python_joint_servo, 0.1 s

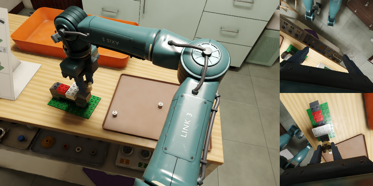R joints 112 34 -104 93 -72 88 1, 480 -147 121, -1 0 -100, 83 -56 0, 30. L joints 121 39 -88 117 121 -98 81, 332 119 217, 0 0 -100, 0 100 0, 110. Torso joints 268. Base. Camera 57 -202 589, 61 -17 -78, -19 -98 7
right.servo_j([1.947, 0.596, -1.819, 1.631, -1.261, 1.530, 0.018])
right.gripper.move(0.030)
left.servo_j([2.109, 0.680, -1.533, 2.043, 2.119, -1.706, 1.410])
left.gripper.move(0.110)
torso.move(0.268)
base.move(0.000, 0.000, 0.000)

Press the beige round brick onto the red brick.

right.servo_j([1.924, 0.435, -1.793, 1.457, -1.254, 1.545, -0.015])
right.gripper.move(0.000)
left.servo_j([2.109, 0.680, -1.532, 2.042, 2.120, -1.706, 1.410])
